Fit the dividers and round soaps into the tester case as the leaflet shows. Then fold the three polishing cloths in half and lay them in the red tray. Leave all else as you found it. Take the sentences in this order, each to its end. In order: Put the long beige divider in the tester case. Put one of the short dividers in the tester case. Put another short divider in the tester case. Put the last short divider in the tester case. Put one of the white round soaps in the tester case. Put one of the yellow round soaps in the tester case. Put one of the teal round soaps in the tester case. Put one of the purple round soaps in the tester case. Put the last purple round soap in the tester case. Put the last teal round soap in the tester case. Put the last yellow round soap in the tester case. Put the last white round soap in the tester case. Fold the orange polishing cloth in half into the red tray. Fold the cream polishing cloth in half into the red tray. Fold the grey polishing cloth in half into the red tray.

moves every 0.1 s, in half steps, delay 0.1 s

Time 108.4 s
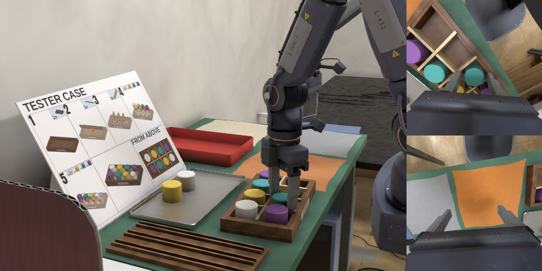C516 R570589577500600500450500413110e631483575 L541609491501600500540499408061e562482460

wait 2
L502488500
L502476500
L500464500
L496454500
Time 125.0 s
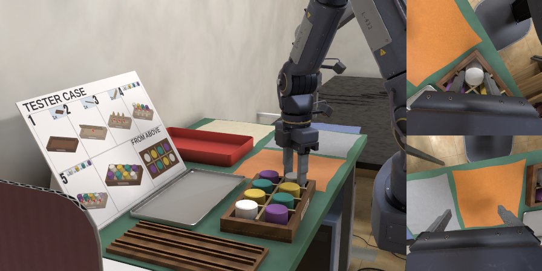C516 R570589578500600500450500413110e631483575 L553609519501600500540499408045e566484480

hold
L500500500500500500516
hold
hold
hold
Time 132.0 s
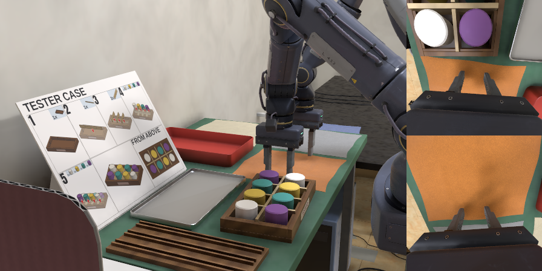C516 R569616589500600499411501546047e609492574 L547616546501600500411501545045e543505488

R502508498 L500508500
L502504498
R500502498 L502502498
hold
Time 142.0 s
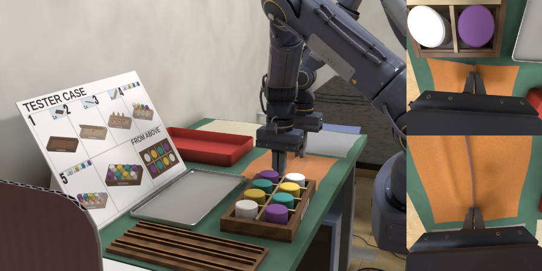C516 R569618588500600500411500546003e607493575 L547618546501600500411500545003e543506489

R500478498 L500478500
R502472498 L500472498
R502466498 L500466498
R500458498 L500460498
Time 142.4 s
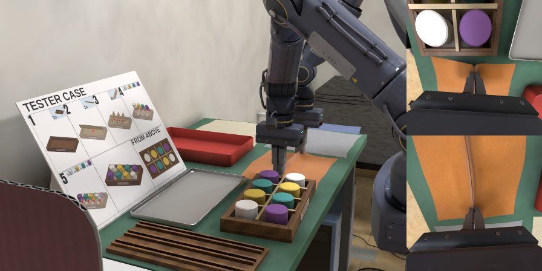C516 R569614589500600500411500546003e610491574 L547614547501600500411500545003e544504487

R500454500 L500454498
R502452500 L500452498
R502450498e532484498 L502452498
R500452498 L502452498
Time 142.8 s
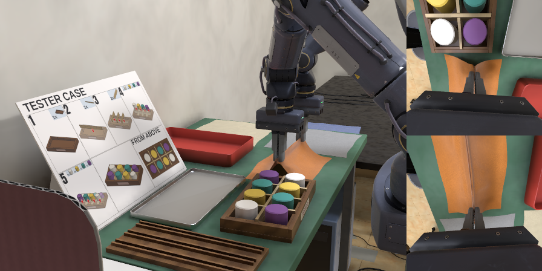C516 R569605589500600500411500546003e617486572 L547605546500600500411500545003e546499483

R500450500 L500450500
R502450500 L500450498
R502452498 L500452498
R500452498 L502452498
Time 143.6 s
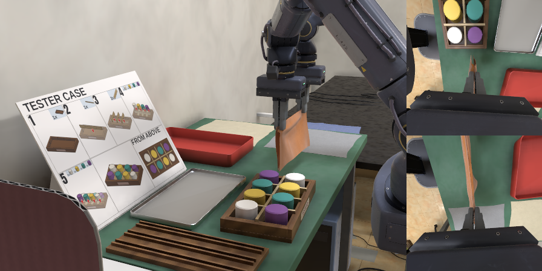C516 R569584589500600500411500546003e630480569 L547584547501600500411500545003e550492475

R502476500 L500476500
R502484498 L502484498
R500490498 L502490498
L500496498
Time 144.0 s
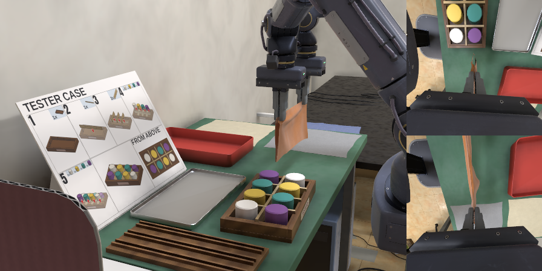C516 R569579589500600500411500546003e633479568 L547579547501600500411500545003e552491474

hold
R502500498
hold
hold
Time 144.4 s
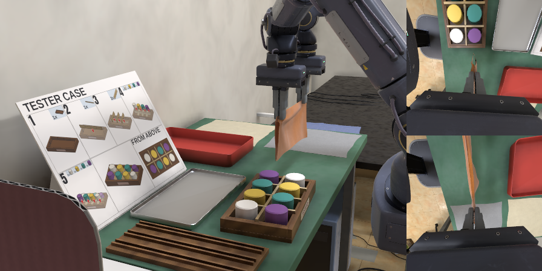C516 R569578589500600500411500546003e633479568 L547579547501600500411500545003e552491474

hold
hold
hold
hold
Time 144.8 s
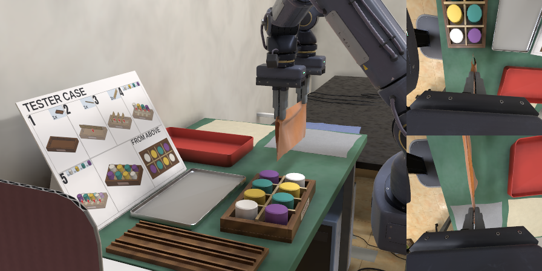C516 R569579589500600500411500546003e633479568 L547579547501600500411500545003e552491474

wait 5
R502496498 L502496498
R502486498e498490502 L502486498e494494501
R502472498e496472502 L500472498e494476501
R500458498e496460500 L500458498e498462502
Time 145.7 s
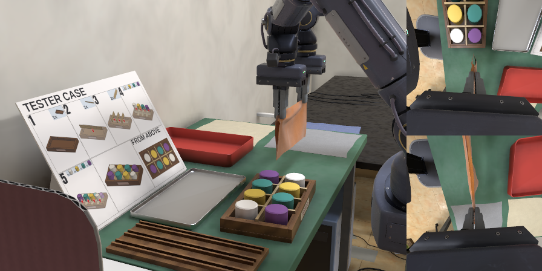C516 R569577589500600500411500546003e633478568 L547577547501600500411500545003e551490474

R502448498e500458500 L502448498e500458500
R502446500e502458500 L502446498e500458500
R502454500e498458500 L502454498e500458502
R500460498e496460502 L500460498e500460502
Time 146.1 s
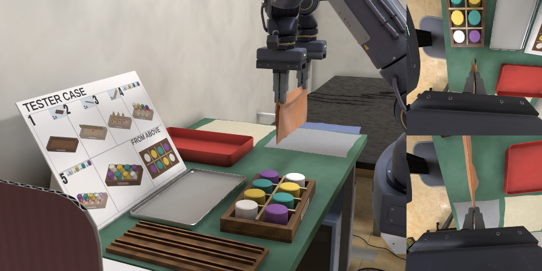C516 R569567589500600500411500546003e634469568 L547567547501600500411500545003e551481473

R500462498e496460502 L500462498e498462502
R502468498e492460501 L500468498e495462505
R502486498e492478501 L502486498
hold
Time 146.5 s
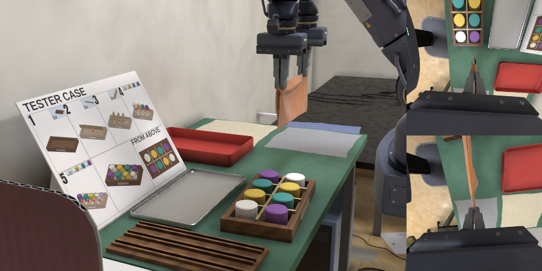C516 R569559589500600500411500546003e633460568 L547559547501600500411500545003e551472473

hold
hold
hold
hold
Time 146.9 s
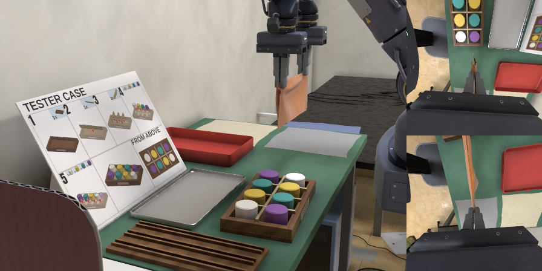C516 R569559589500600500411500546003e633459568 L547559547501600500411500545003e551471474

hold
hold
B502499500
B507494500
B515487500
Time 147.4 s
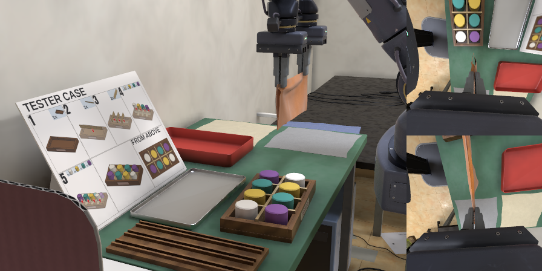C516 R569559589500600500411500546003e633459568 L547559547500600500411500545003e551471474

L500500502 B524479500
L500500504498500500500 B532473500
B538468499
B543464499
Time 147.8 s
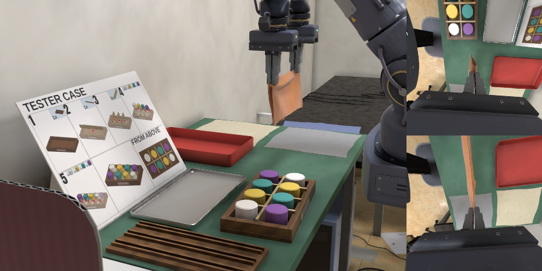C516 R564559601500600500411500546003e628459581 L542559559501600500411501545003e546471486

B547461500
L502498498 B550458500
B550457500
B549458500
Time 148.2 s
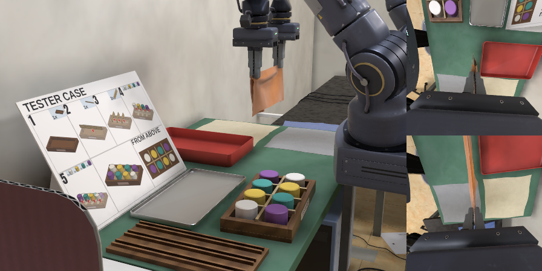C516 R555559626500600500411500546003e619459605 L533559584501600500411501545003e537472511

B548460499
B543464499
B538468500
B531474500
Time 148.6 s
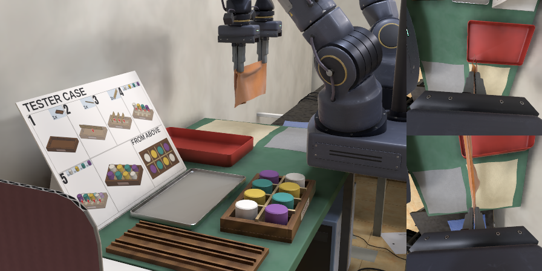C516 R546559652500600499411500546003e611459631 L525559610501600500411501545003e528471536

R503496494 B523480500
B515487500
B506495500
hold
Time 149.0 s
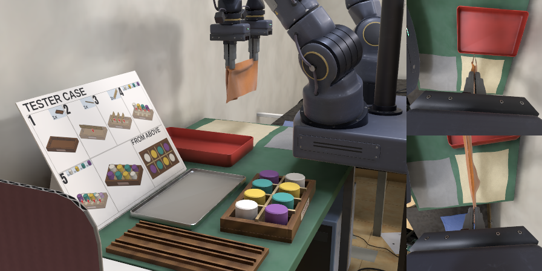C516 R542559665500600499411500546003e606459644 L520559623501600499411501545003e524471549

hold
hold
hold
hold
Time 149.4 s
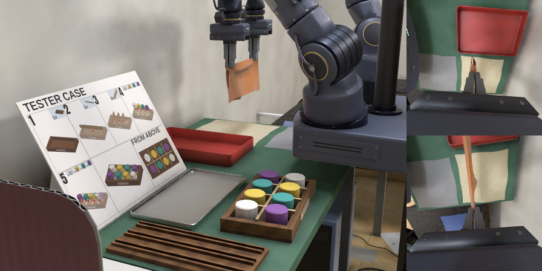C516 R542558664500600500411500546003e606459644 L520559623501600500411501545003e524471550

R502498496
hold
hold
hold
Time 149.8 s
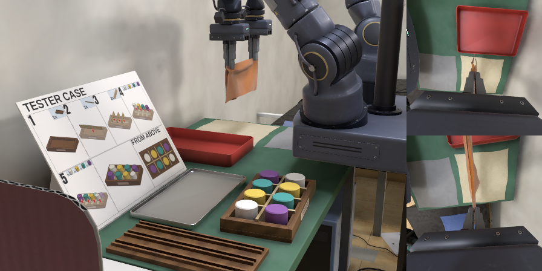C516 R542559664500600500411500546003e606459644 L520559623501600500411501545003e524471550

hold
hold
hold
hold
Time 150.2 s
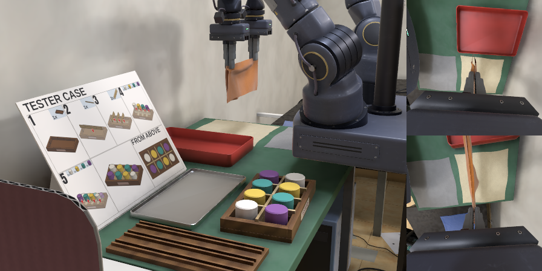C516 R542559664500600500411500546003e606459644 L520559623501600500411501545003e523471550

hold
hold
hold
hold
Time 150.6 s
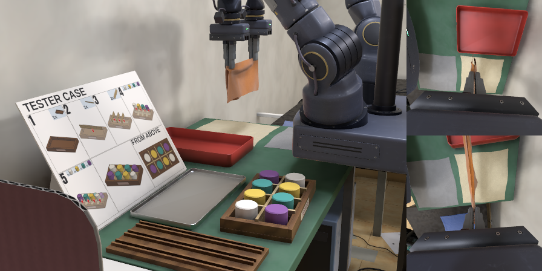C516 R542559664500600500411500546003e606459644 L520559623501600500411501545003e524471550

hold
hold
hold
hold
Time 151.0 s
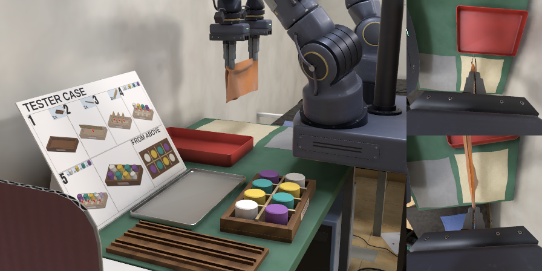C516 R542559664500600500411500546003e606459644 L520559623501600500411501545003e524471550

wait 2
R493500495500494500500 L501500490500496500500
R485500490500490502500 L500500484500490500500
R481500488502488502500 L499502478502486500500
R478502485502486502500 L499502476502484502500
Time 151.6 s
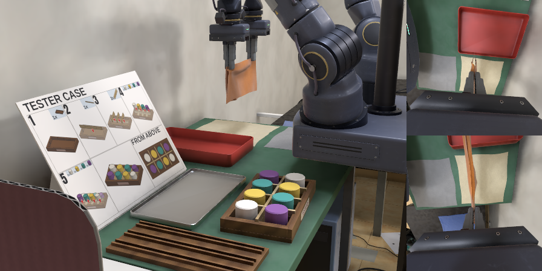C516 R539559664499600500409500542003e605460644 L520559621501600500409501541003e524471549

R472504483502482502500 L497502471502484502500
R470504482502482502500 L497502471502482502500
R466504478500480502500 L498506470502480502500
R462504477500478504500 L498506468500478502500
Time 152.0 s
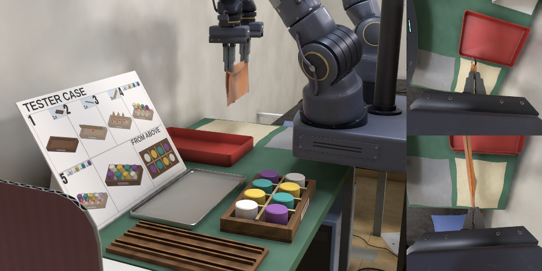C516 R533560660498600500404498530003e600461644 L519560615499600501404499528003e526468544

R461506475502478504500 L498506468500476502500
R459506473502476504500 L500506466502476502500
R457508471502474504500 L500508466502476502500
R455508469500474504500 L498508466502474502500
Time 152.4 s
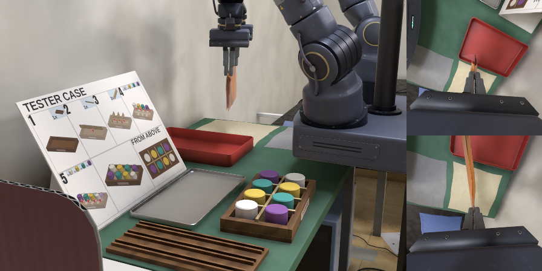C516 R524561655495600500401495512003e594463643 L518562608497600502401497511003e528466539

R452508466499472506500 L498508466502472502500
R452510464499472506500 L498510464502472504500
R452510462499472506500 L498510466502472504500
R448510460499470506500 L498510468502470504500
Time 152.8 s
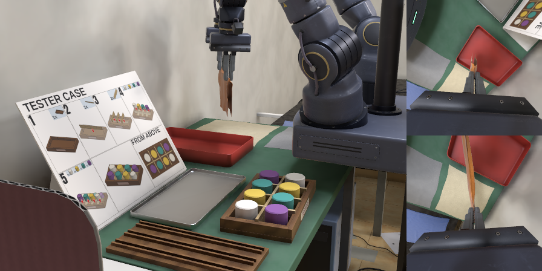C516 R513564647492600499401492491003e586466643 L517564600494600502401495489003e532463534

R448512460499470506500 L498512470502470504500
R449512458499470506500 L498512468500470504500
R449512456499470506500 L498512470500470504500
R449512454497470506500 L497514471499470506500
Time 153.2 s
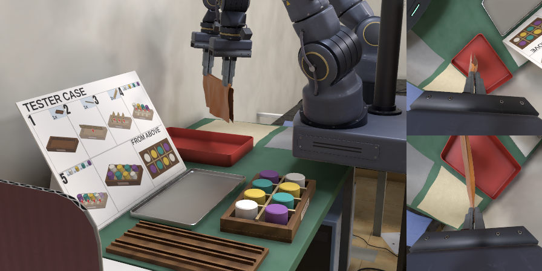C516 R501567638489599496406488468003e578470642 L516567594491600501406492467003e534462531

R449514452497468508500 L495514473499470506500
R453514454497470508500 L497514475499472506500
R453514452497470506500 L497514477499472506500
R457514453497472506500 L494514479500472504500
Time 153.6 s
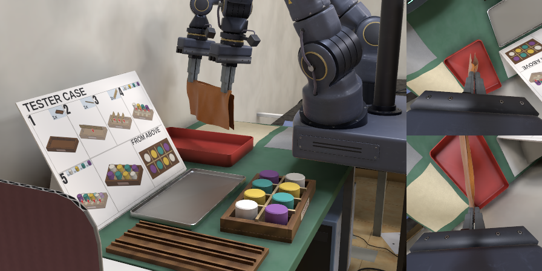C516 R490570628486599491417483447003e569476640 L515570588487599499416488447003e536461531

R459514453495472505500 L494516479500472504500
R457516453495472505500 L494516481499472506500
R461516455495476505500 L492514483497474506500
R463514455495476505500 L494516483497476506500
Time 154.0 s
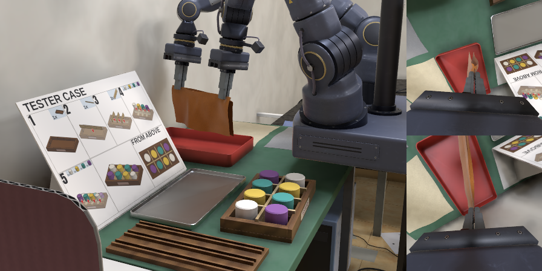C516 R480574617486598485430479432003e561484638 L513574584484599495430485430003e537461533

R467514458495476505495 L493514487498478504500
R471514458495478505500 L493514487498478504500
R472512462495480505500 L493514489498480504500
R476510465496482504500 L493512489498482504500
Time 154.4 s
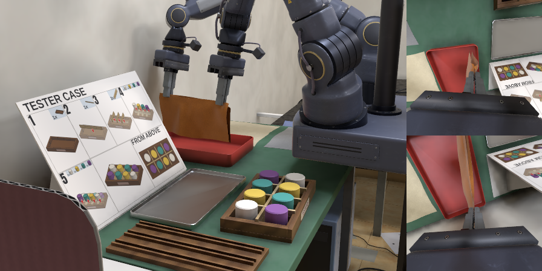C516 R472577608486597479444474421002e554492636 L511578581482598490444481420003e536461536

R478512467498482504500 L495510491500484504500
R479510469498484504500 L495510491500486504500
R485508476498488502500 L495508493498488504500
R488506480498490502500 L496506496498488502500
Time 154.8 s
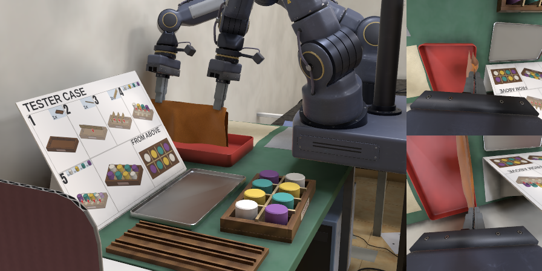C516 R467580601487596475455471416002e549499633 L509580579480597487454479414003e535462539

R495502489498494502500
L502500498
hold
hold
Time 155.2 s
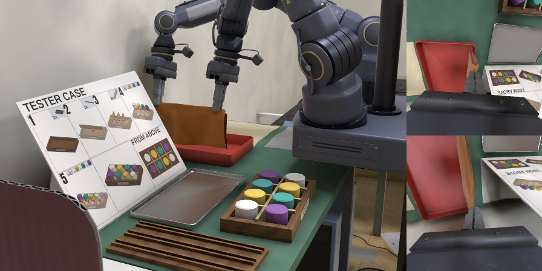C516 R466581599487595473458470414002e547502631 L509581579481597486458478412003e535462541

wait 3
R502498502 L504500500
hold
L504498500
L504498500
hold
hold
R503506508 L505506509
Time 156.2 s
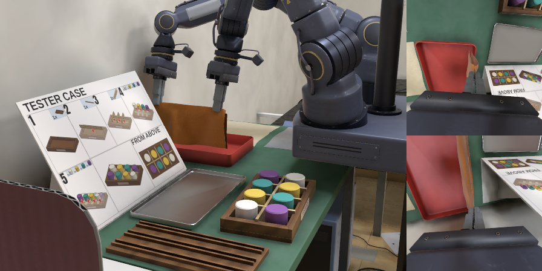C516 R466581599487595473458470414002e547502631 L509581579480597486458478412003e535462541

R504514515 L506514515
R504522515 L507520513
R505526509 L505526507
R504530502 L504530502
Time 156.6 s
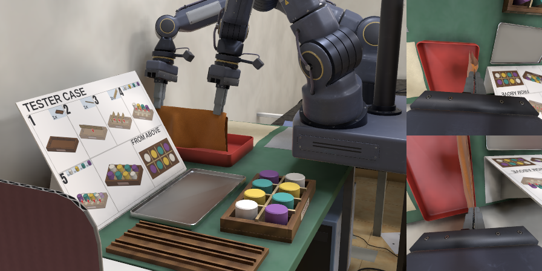C516 R466585602487595473458470414002e547503633 L509585581481597486458478412003e533464545

R504530502 L504532500
R504528504 L506530503
R505526509 L507526507
R509524513 L509524513
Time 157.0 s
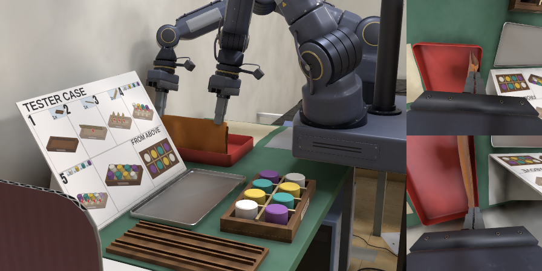C516 R467591602487595473458470414002e546506634 L510592582481597486457478412003e531467551

R510520517 L510522517
R512520522 L514520520e491518529
R512520522 L514520522
R513522524 L513524524
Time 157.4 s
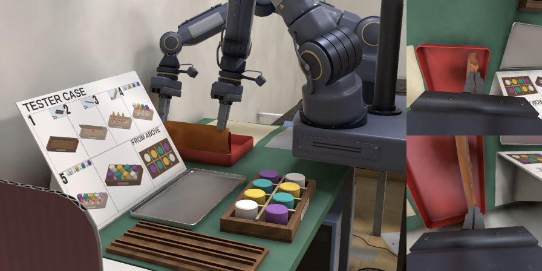C516 R469597607487595473458470414002e546507636 L512597586480597485458478412003e530470557

R513524526 L515526526
R515526528 L515526526
R515526526e503514527 L517526526
R515524528 L517526526
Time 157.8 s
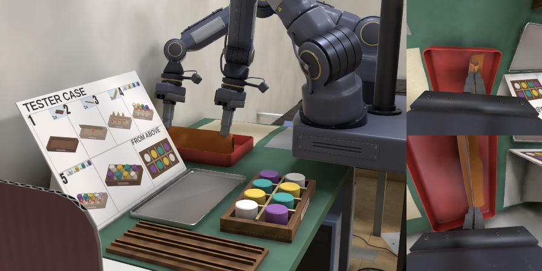C516 R472602612487595473458470414002e547508640 L514603591480597485458478412003e529474566

R515524526 L515524526
R513524526 L513524524
R513524524 L515524524
R511522523 L513522524
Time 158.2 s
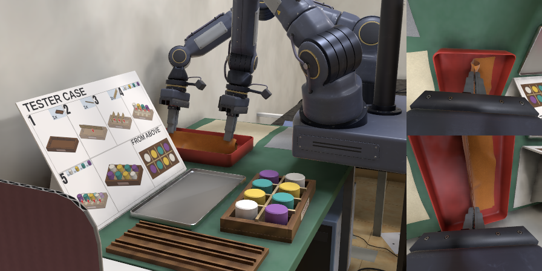C516 R474608618487595473458470414002e548511646 L517608597480597485458478412003e530479574

R512522522 L514522522
R512520520 L514520520
R510516517 L512516518
R508514515 L511514513
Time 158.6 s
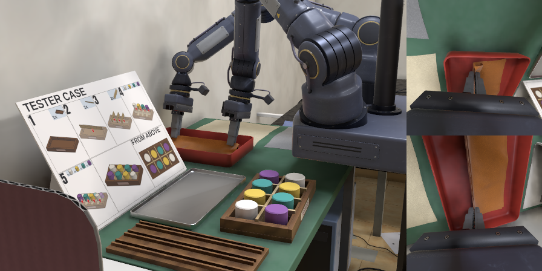C516 R477613623487595473458470414002e549513649 L520613602480597485458478412003e531483580

R509512513 L509512511
R505506507 L505506507
R502502504 L504504502
L504502500
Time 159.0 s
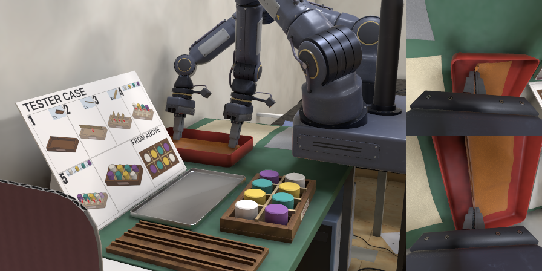C516 R478615625487595473458470414002e549514651 L521615605480597485458478412003e532486583

R502500500
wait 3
R500498498500500500516 L502498498500500500515
hold
hold
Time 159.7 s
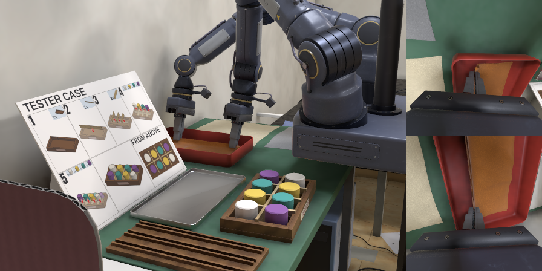C516 R478616625487595473458470414002e549514651 L521616605480597486458478412003e532486584

hold
hold
hold
hold
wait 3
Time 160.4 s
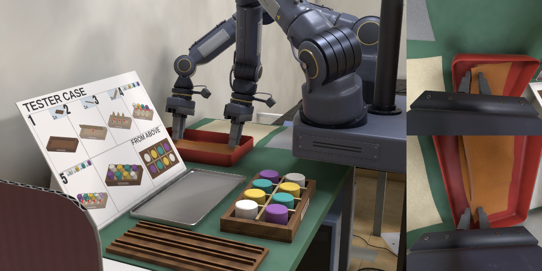C516 R478616625487595473458470414018e549514651 L521616605480597485458478412018e532486584

L498500498
R502498498
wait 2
R504496502 L504496502
R505492507 L505492507
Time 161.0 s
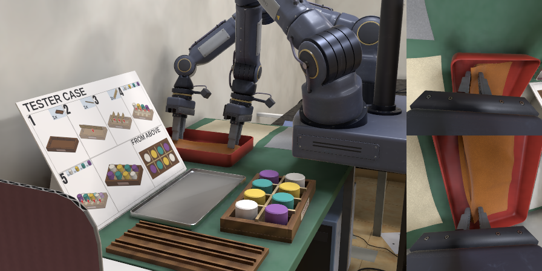C516 R478615625487595473458470414018e549514651 L521616605480597485458478412018e532486583

R505490509 L507488509
R507488509 L507488511
R509484511 L507484511
R509478513 L507478511
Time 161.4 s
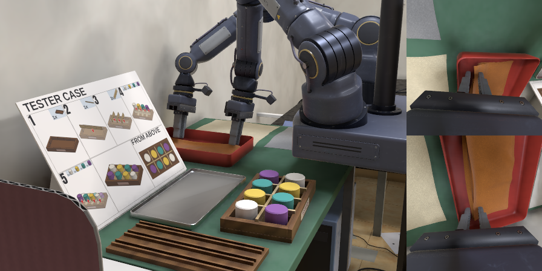C516 R479613627487595473458470414018e550513652 L522614607480597485458478412018e533485583

R507470511 L507472513
R507464511 L507466511
R509460511 L507460511
R509454511 L509454511e497480473
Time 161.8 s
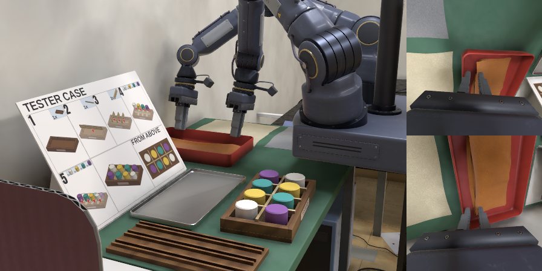C516 R481607630487595473458470414018e553508654 L523607609480597485458478412018e533482580

R507458509 L507458509
R505466507 L503466506
R504480502 L502480504
L502494500
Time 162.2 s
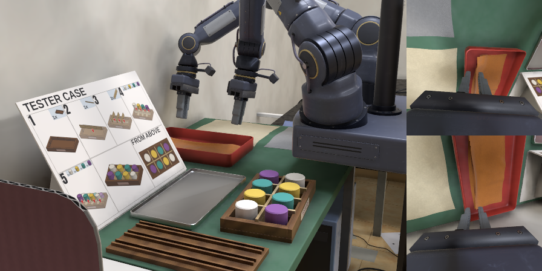C516 R482599632487595473458470414018e556502655 L524599612480597486458478412018e534478575

hold
R500498500
R502498500500500500503 L502500498500500500503
R507498509502506500500 L502498498500506500500
R510496517502512500506 L502496500502512498506
R514494520504514498500 L504496500502514496500
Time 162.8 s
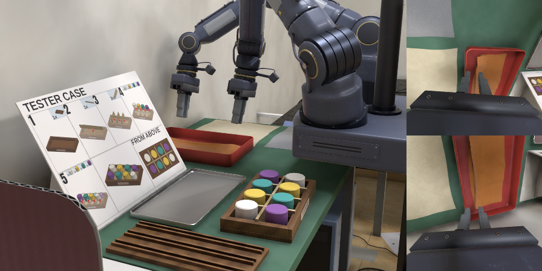C516 R482599633487596474456471415018e557501655 L524599612480597486456478413021e534477575

R518496522504516496503 L502496500502514496503
R517496524504518498500 L502496500502516498500
R519498526504518498500 L502498500502518498500
R521498527504518496500 L502498502502520496500
